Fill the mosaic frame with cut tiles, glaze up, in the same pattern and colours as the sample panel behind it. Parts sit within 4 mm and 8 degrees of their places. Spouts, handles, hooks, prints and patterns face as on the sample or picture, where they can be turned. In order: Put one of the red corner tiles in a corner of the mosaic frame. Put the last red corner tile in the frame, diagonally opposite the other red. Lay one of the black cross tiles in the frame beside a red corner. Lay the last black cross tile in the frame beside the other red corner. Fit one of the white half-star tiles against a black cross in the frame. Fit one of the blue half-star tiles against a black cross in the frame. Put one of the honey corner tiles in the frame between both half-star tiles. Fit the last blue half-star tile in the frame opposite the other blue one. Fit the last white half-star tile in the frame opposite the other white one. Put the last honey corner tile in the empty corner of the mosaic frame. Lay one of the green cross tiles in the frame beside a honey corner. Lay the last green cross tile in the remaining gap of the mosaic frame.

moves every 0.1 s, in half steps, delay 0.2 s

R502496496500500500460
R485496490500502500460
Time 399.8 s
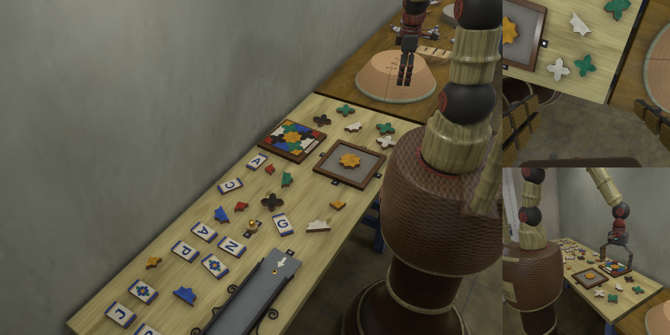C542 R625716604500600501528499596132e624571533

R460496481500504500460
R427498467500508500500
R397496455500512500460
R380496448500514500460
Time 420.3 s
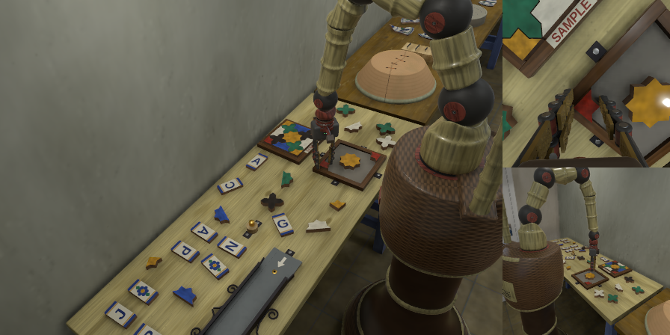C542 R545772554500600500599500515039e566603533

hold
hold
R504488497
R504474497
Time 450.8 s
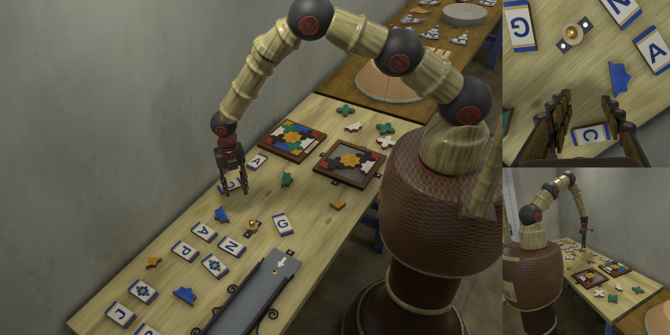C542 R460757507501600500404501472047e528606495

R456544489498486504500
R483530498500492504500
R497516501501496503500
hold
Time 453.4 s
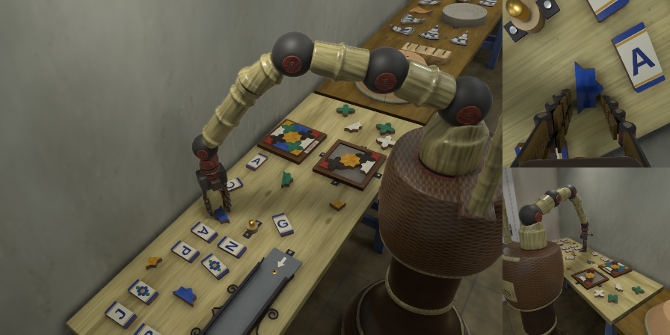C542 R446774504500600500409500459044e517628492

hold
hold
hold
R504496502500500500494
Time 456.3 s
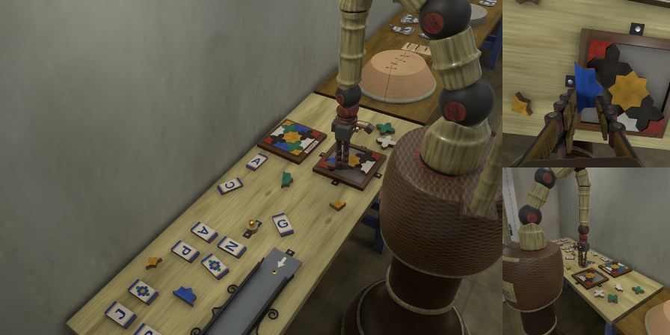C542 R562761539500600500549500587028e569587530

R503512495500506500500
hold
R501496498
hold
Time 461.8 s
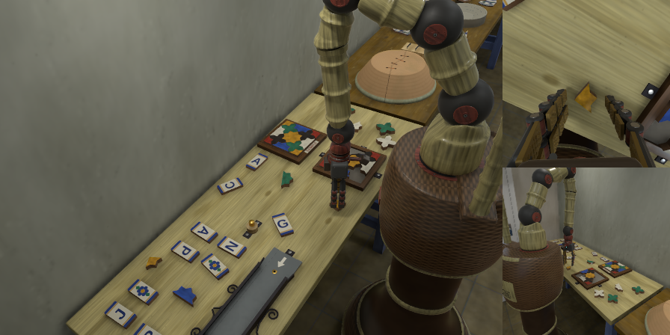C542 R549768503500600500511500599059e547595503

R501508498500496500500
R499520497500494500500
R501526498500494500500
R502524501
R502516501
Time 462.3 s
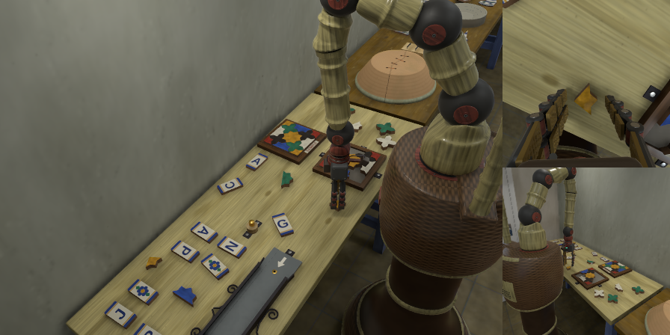C542 R549770503501600500508500600059e546597504

R502506501499500502477
R503500499
hold
R502498501
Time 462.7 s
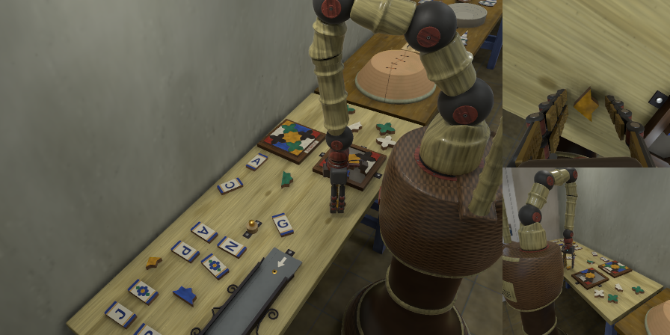C542 R549774502500600500507500600059e543601505

hold
hold
hold
hold
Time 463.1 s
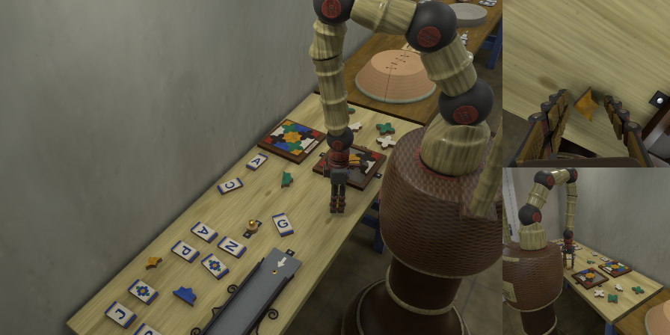C542 R549775502500600500507500600052e543602505

hold
hold
R502496501502500501495
R502484501
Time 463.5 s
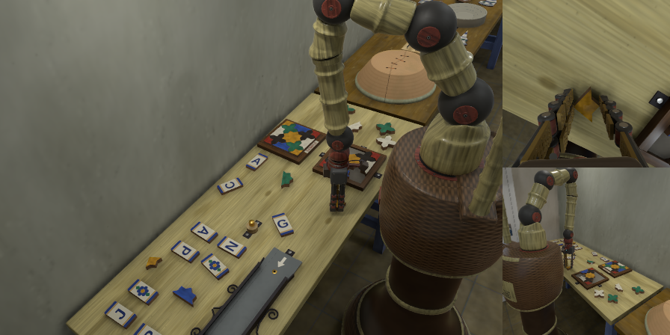C542 R549775503500600500507500600039e543602505

R504468502500500500500
R514446512498496499500
R525434530500490500500
R546444557500486500500
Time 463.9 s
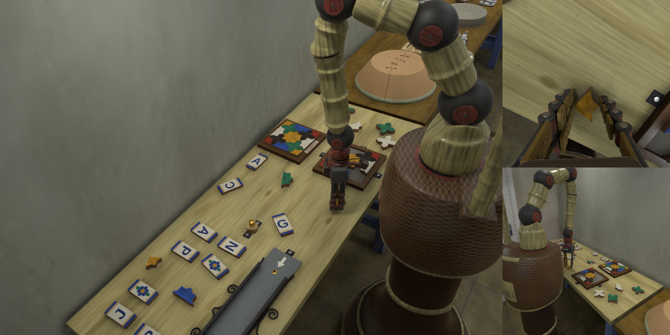C542 R549772503500600500507500600039e545599504

R565464581500484500500
R575484596500484500500
R575500596501484498500
R563516577501486498500
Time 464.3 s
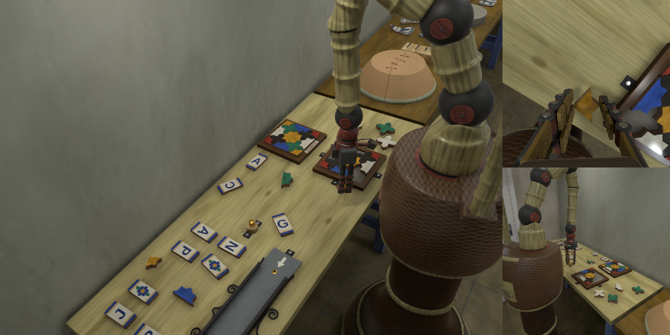C542 R558761513499600500498500600039e559588514

R546526554503488499500
R526528528503492499500
R510520510503496499500
hold
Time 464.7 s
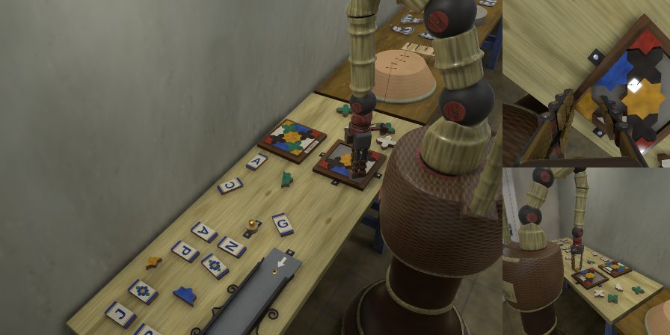C542 R571763531499600499487501599039e571590531

R504500497
hold
hold
R501498498
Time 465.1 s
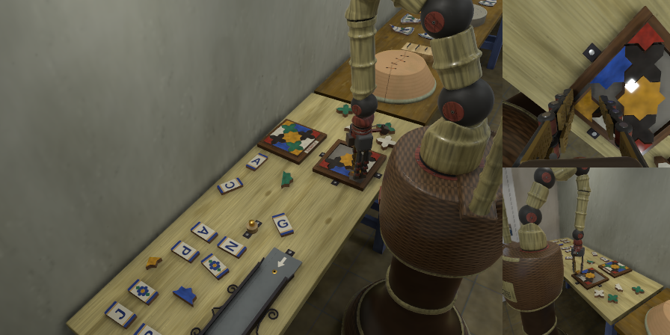C542 R572766532500600500485500599039e571593534

hold
R499498497
R500498496
hold
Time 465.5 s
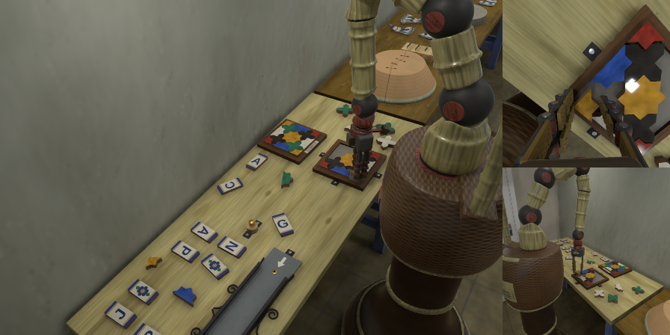C542 R572766532500600500485500599039e571593534

Re485500508
hold
hold
R499500497
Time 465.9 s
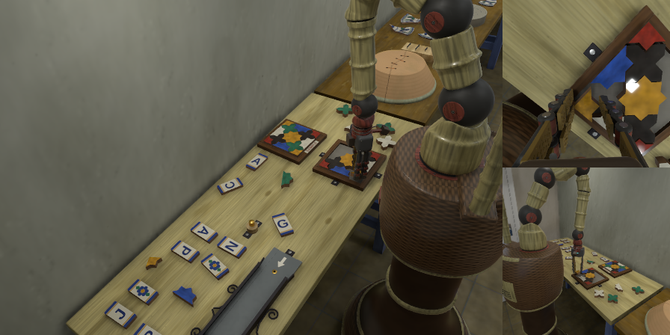C542 R572766532500600500485500599039e570593535

R500502496
R502506496
R502510496
R502514496
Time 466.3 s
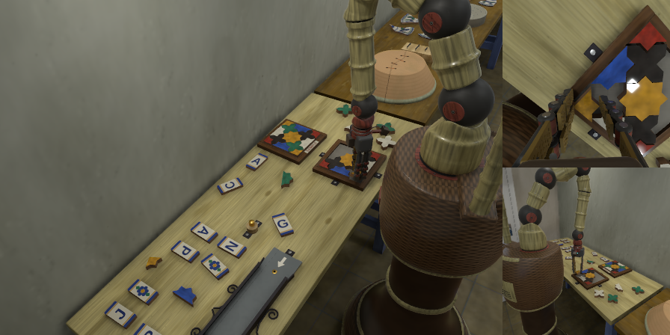C542 R572767532500600500485500599039e569594535

R502516496
R502512496
R503506495
R503502495
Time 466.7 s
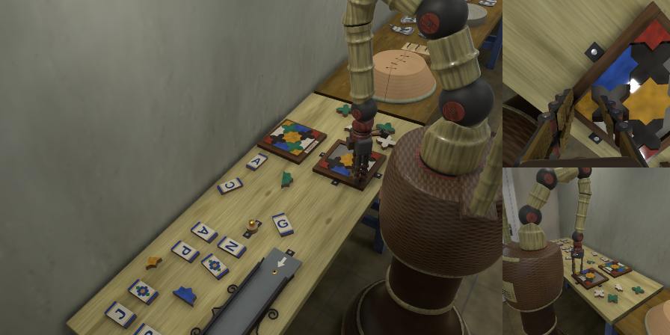C542 R572770531500600500485500599039e567598537

R502502496
hold
hold
R501500498500500500510
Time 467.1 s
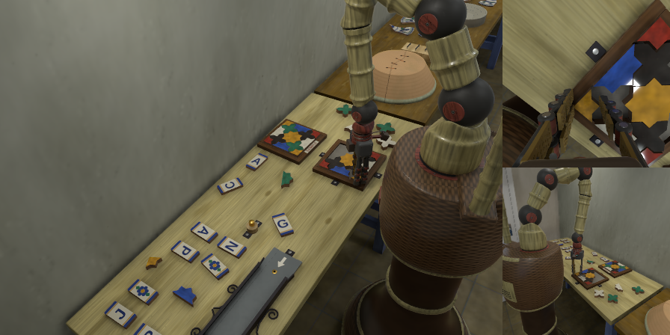C542 R572772531500600500485500599039e567599537

R501500498500500500509
hold
hold
hold
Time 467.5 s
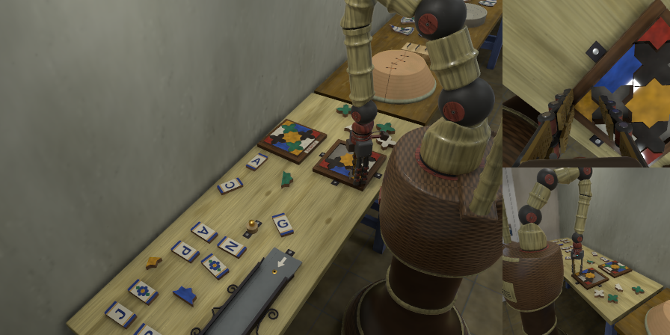C542 R572772531500600500485500599039e567599537

hold
R502496496
R502496496
R501488498
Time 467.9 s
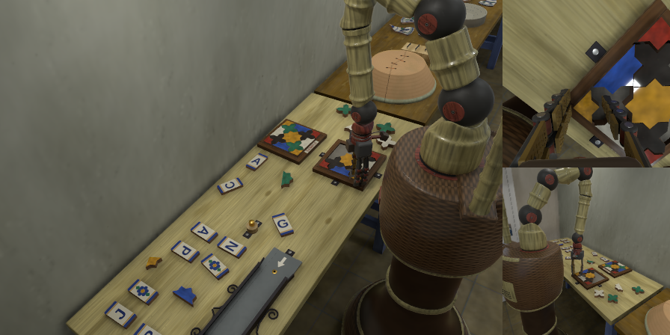C542 R572772531500600500485500599048e566600537

R501474498
R491456491500502500500
R476438478500506500500
R452434458500512500500
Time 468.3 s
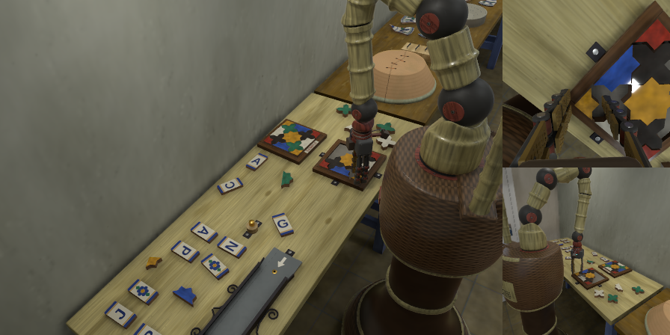C542 R572769531500600500486500599048e568597536

R425446437500514500500
R405466423500514500500
R397486417500516500500
R397496417500516500500
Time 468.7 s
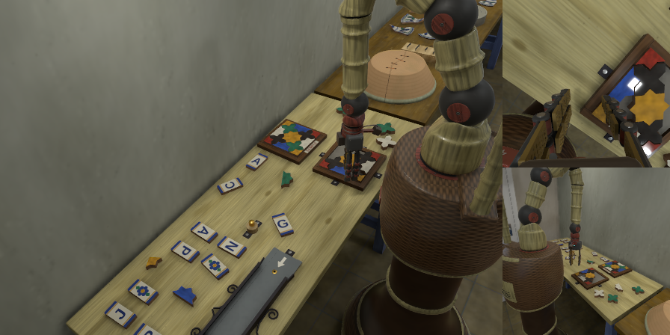C542 R559757521500600500494500600048e566585520

R397498417500514500500
R395494418500514500500
R395494418500516500500
R396496416500516500500
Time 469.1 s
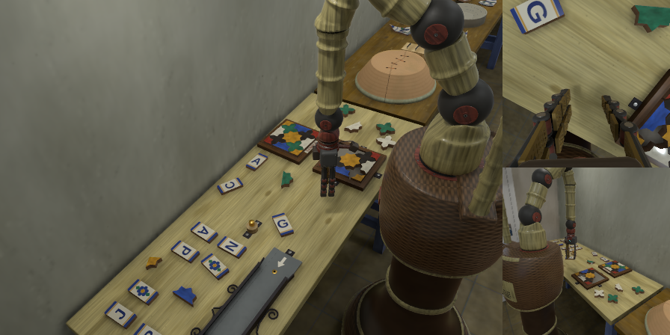C542 R537757503500600500505500600048e552584501

R396498416499516502500
R396500416499514502500
R396500416499516502500
R396498416496516503500
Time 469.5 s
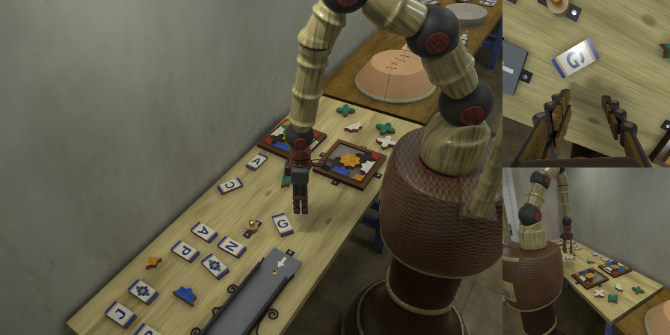C542 R515756485501600501516499599048e545586483

R397498417496516503500
R397498417499514502500
R397498417499514502500
R397498417499516502500
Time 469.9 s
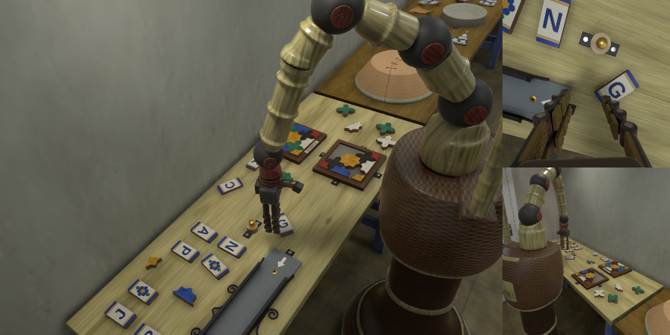C542 R492756466501600501528499596048e539592471

R398500419499516502500
R396498419498514504500
R399498418496514503500
R399498418499516502500
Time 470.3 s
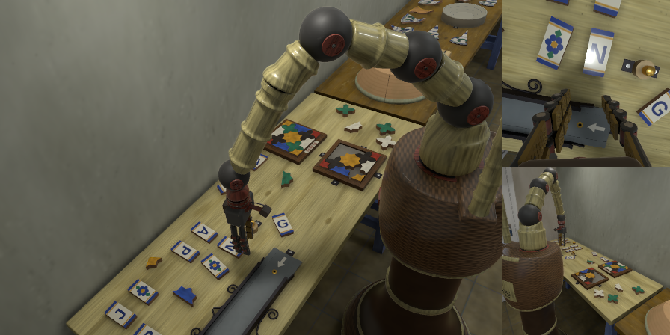C542 R470756448501600501538498592048e532601460

R398498419499516502500
R399506418498514504500
R401520419498514504500
R416536432499514502500
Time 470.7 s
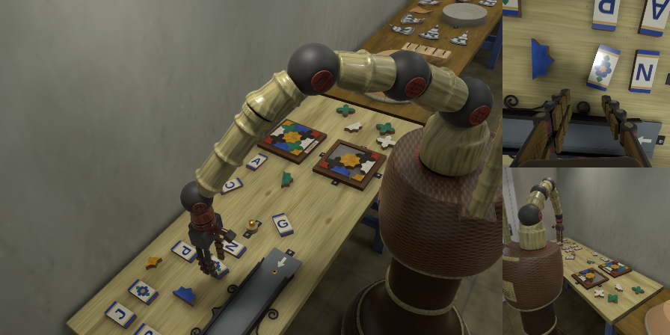C542 R447757430501600501548499588048e525616451

R440548451499512502500
R466546475498508504500
R487530491498504504500
R498512499498502504500
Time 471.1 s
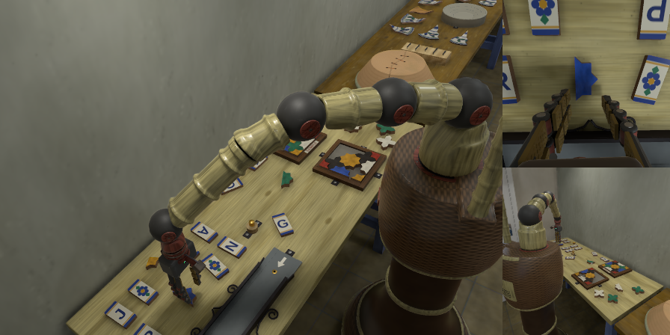C542 R431765417502600501556498583048e518640444

hold
R505500503
hold
hold
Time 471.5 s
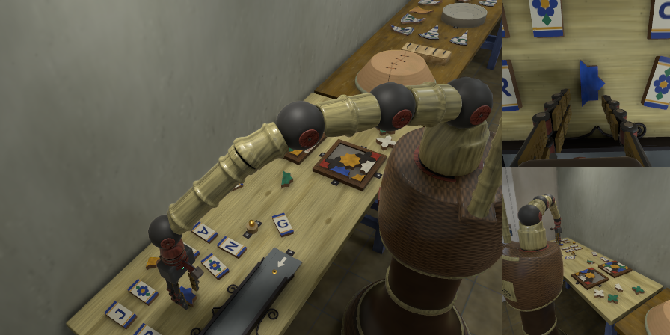C542 R429768416500600500557500582048e517646443

hold
hold
R506494506
R508492507
hold
